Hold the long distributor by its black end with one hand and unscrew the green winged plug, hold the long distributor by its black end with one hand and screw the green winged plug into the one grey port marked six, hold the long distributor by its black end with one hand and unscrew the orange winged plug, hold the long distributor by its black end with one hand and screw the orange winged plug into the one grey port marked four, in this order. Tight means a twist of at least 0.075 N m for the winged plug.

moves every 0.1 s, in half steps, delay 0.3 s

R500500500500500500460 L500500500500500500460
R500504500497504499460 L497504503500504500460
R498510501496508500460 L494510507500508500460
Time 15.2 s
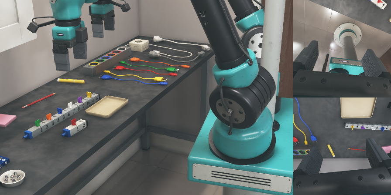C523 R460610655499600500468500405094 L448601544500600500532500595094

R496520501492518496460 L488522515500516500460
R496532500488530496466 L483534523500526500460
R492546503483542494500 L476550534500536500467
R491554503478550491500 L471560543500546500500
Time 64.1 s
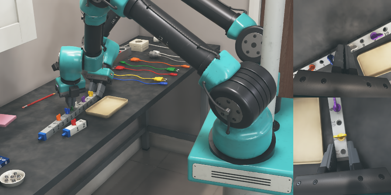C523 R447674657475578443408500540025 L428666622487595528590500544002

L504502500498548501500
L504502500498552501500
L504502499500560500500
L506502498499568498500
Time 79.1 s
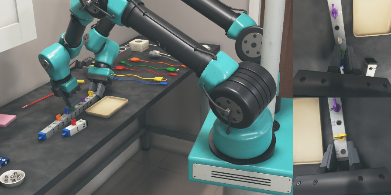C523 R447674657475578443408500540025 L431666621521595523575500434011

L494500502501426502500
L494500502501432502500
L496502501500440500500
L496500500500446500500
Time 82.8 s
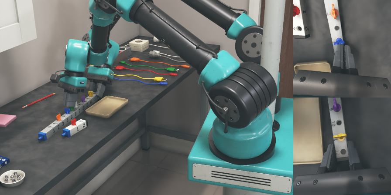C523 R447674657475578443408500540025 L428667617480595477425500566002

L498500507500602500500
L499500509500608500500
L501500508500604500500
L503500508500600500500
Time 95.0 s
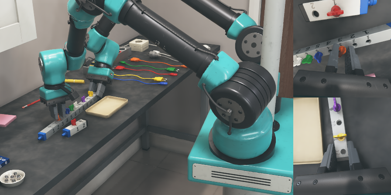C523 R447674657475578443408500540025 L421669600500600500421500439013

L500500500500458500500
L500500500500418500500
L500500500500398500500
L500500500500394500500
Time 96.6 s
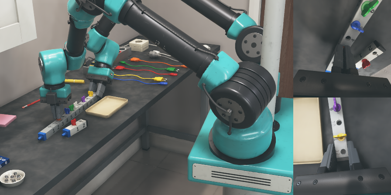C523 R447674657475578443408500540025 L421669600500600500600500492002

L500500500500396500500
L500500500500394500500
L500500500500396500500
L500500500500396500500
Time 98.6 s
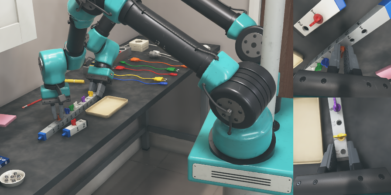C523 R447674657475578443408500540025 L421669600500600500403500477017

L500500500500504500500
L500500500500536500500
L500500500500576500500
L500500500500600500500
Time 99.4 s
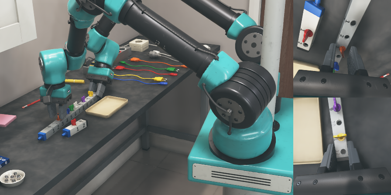C523 R447674657475578443408500540025 L421669600500600500406500535027

L498500501502604499500
L500500500502606499500
L500500500500606500500
L500500500500606500500
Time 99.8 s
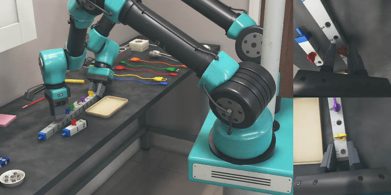C523 R447674657475578443408500540025 L421669600500600500459500591027

L500500500500606500500
L500500500500606500500
L500500500500606500500
L500500500500606500500
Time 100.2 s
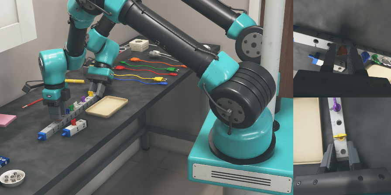C523 R447674657475578443408500540025 L421669600500600500537500593027

L500500500498604501500
L500500500498606501500
L501500502500608500500
L500500500499606498500
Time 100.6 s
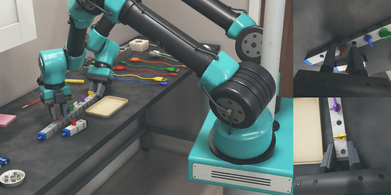C523 R447674657475578443408500540025 L421669600500600500592500539027

L498500501499606498500
L498500501500606500500
L500500500500606500500
L502500499500604500500
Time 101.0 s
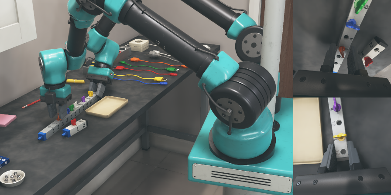C523 R447674657475578443408500540025 L421669600500600500592499461027

L500500500500604500500
L500500500500606500500
L500500500500606500500
L500500500499606498500
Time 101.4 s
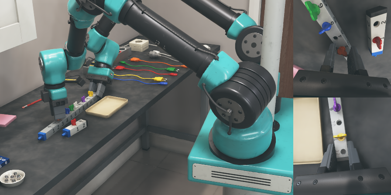C523 R447674657475578443408500540025 L421669600500600500537500407027

L500500500499604498500
L500500500502606499500
L500500500502586499500
L498500501500546500500
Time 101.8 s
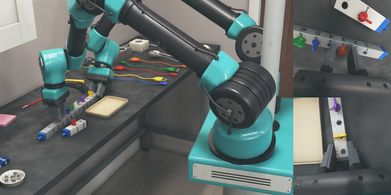C523 R447674657475578443408500540025 L421669600500600499459500409027

hold
hold
hold
L502500499500500500480
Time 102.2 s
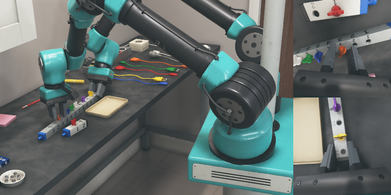C523 R447674657475578443408500540025 L421669600500600500421500439027

L502500499500500500472
hold
hold
hold
L500500500500492500500
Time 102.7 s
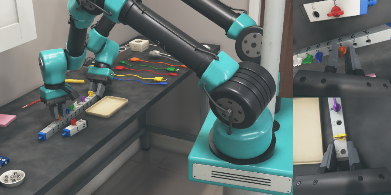C523 R447674657475578443408500540025 L421669600500600500421500439013

L500498500500456500500
L500498500500418500500
L498500501500398500500
L500500500500396500500
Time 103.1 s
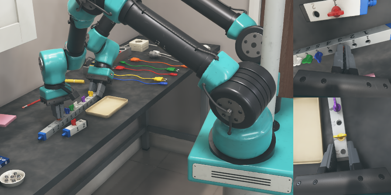C523 R447674657475578443408500540025 L421669600500600500422500437002

L500500500500394500500
L500500500500394500500
L500500500500394500500
L500500500498394501500
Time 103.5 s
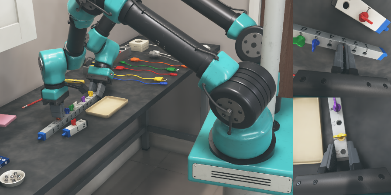C523 R447674657475578443409500540025 L421668600501600500480500402002

L500498500498394501500
L500500500500394500500
L499500498500394500500
L499500498500392500500
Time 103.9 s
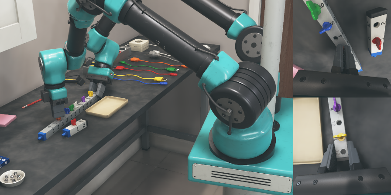C523 R447674657475578443408500540025 L421668600500600500556500417002

L500498500498394501500
L500500500498396501500
L500500500500394500500
L500500500500394500500
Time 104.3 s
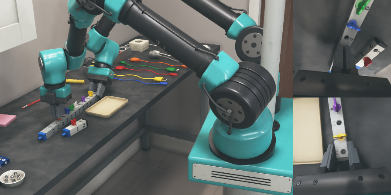C523 R447674657475578443408500540025 L421668600500600500598500483002

L500500500500394500500
L500500500500394500500
L500500500500392500500
L500500500500396500500
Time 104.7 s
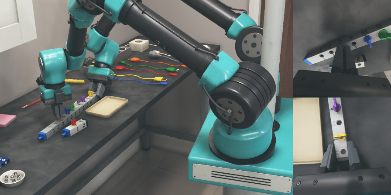C523 R447674657475578443408500540025 L421668600500600500581500558002

L500500500500396500500
L500500500500394500500
L500500500500392500500
L501500502500396500500
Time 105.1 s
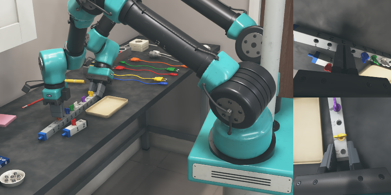C523 R447674657475578443408500540025 L421668600500600500515500599002

L501500502500394500500
L501498502500396500500
L500498500500394500500
L500500500501396502500
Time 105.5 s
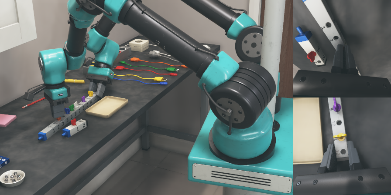C523 R447674657475578443408500540025 L421668600500600500440500580002

L501500502501398502500
L501500502500426500500
L500500500500462500525
L500500500
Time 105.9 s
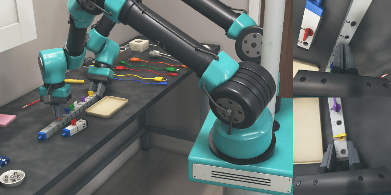C523 R447674657475578443408500540025 L421668600500600500401500514002

L500500500500498500500
hold
L500500500
hold
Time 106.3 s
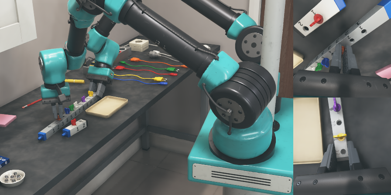C523 R447674657475578443408500540025 L421668600500600500402500478012

hold
L500500500500518500500
L500500500500544500500
L500500500500572500500
L500500500500592500500
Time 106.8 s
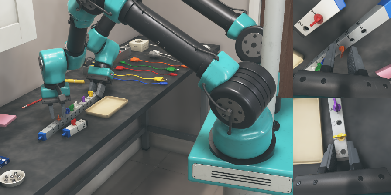C523 R447674657475578443408500540025 L421668600500600500402500478027

L500500500500602500500
L500500500499606498500
L500500500499608498500
L500500500500604500500
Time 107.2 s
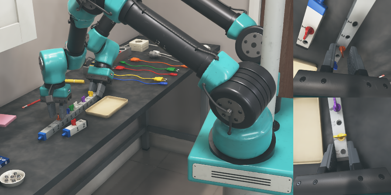C523 R447674657475578443408500540025 L421668600500600500404500527027

L500500500500604500500
L500500500499606498500
L500500500499604498500
L500500500500606500500
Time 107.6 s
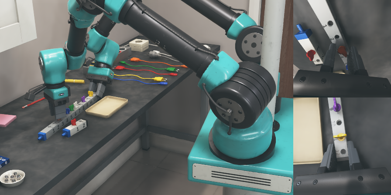C523 R447674657475578443408500540025 L421668600500600500452500588027

L500500500500606500500
L500500500500604500500
L498500501500600500500
L498500501500582500500
